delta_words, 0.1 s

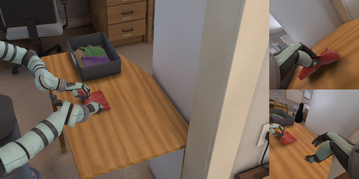R -170 895 954, -13 89 44, 79 -17 59, 44, tips 12 11 105, 18 67 105, 3 68 105. L -229 1030 1210, 48 87 -4, -84 45 -32, 0, tips 13 -35 103, 16 -47 105, 3 -47 104. Base. Camera 1877, 0 63 78, 100 0 0

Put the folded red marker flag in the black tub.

R right 0t500500500i500499500m500499500 L right 8 up 14 away 3 tipleft 2t502484493i500512495m500505498 B500500500
